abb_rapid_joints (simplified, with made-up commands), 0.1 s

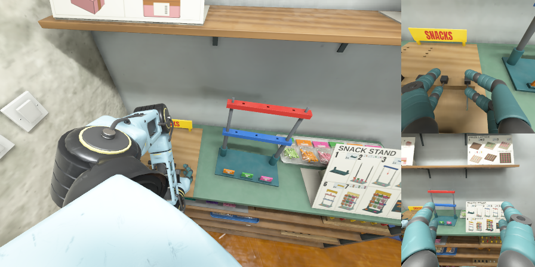R joints 53 138 -88 127 28 59 142, 330 -378 474, 74 67 -5, 67 -74 0, 112, tips 19 -66 131, 19 66 131, -19 66 131, -19 -66 131. L joints 54 43 -145 110 -8 -111 -103, 281 365 81, 69 61 -40, 67 -75 2, 42, tips 18 2 128, 19 -56 131, -19 -56 131, -19 1 127. Torso joints 873. Base. Head 48 50. Camera 102 57 749, 43 48 -77, 74 -67 0
T_ROB_R: MoveAbsJ [53.4,137.6,-87.6,127.0,27.8,59.4,141.7], v10, fine, tool0;
T_ROB_R: g_MoveTo 111.7;
T_ROB_R: Set_thumb [18.7,-65.9,131.3];
T_ROB_R: Set_index [18.6,65.8,131.1];
T_ROB_R: Set_middle [-18.6,66.4,131.0];
T_ROB_R: Set_ring [-18.6,-66.2,131.0];
T_ROB_L: MoveAbsJ [53.5,42.7,-145.0,110.4,-7.8,-111.4,-103.1], v10, fine, tool0;
T_ROB_L: g_MoveTo 41.6;
T_ROB_L: Set_thumb [18.2,1.8,127.8];
T_ROB_L: Set_index [18.6,-56.0,131.2];
T_ROB_L: Set_middle [-18.6,-56.0,130.8];
T_ROB_L: Set_ring [-18.6,1.1,126.8];
Set_torso [873.4];
Set_base [0.0,0.0,0.0];
Set_head [48.1,50.1];

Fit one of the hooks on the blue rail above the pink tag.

T_ROB_R: Set_thumb [18.7,-66.2,130.6];
T_ROB_R: Set_index [18.6,66.1,130.5];
T_ROB_R: Set_ring [-18.6,-66.1,131.0];
T_ROB_L: MoveAbsJ [52.4,43.5,-143.9,108.5,-9.2,-109.5,-104.3], v80, fine, tool0;
T_ROB_L: g_MoveTo 41.5;
T_ROB_L: Set_thumb [18.2,2.3,128.6];
T_ROB_L: Set_index [18.6,-56.9,130.8];
T_ROB_L: Set_middle [-18.6,-56.4,130.9];
T_ROB_L: Set_ring [-18.6,1.0,126.1];
